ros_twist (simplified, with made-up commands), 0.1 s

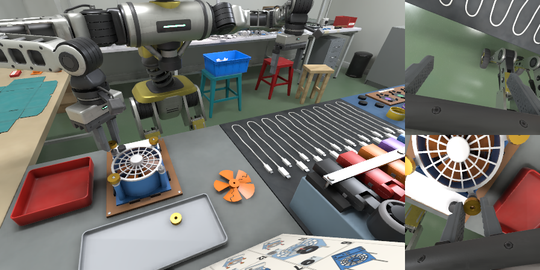R 340 -282 909, 0 0 -100, 59 -80 0, 24. L 266 381 972, 0 0 -100, 0 -100 0, 110. Base. Camera 789 -259 1223, -70 38 -60, 47 88 0

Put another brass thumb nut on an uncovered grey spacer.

right_twist: {linear: {x: -0.002, y: -0.001, z: -0.048}, angular: {x: 0.00, y: 0.00, z: 0.00}}
right_gripper: {position: 0.000}
left_twist: {linear: {x: 0.000, y: 0.000, z: 0.000}, angular: {x: 0.00, y: 0.00, z: 0.00}}
left_gripper: {position: 0.110}
cmd_vel: {linear: {x: 0.000, y: 0.000}, angular: {z: 0.00}}
